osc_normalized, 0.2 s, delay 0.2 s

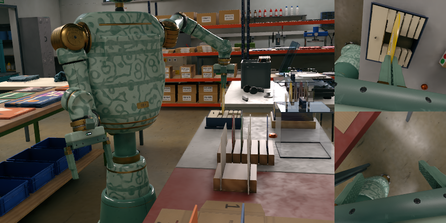R 374 -376 131, 30 0 -96, 0 -100 0, 110. L -14 691 217, -2 -2 -100, 82 57 -3, 1. Base. Camera 1324 -907 524, -74 65 -21, 67 75 -4

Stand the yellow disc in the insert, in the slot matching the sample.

[0.000, 0.000, 0.000, 0.000, 0.000, 0.000, -1.00, 0.000, 0.001, -0.030, 0.000, 0.000, 0.000, 1.00, 0.000, 0.000, 0.000]
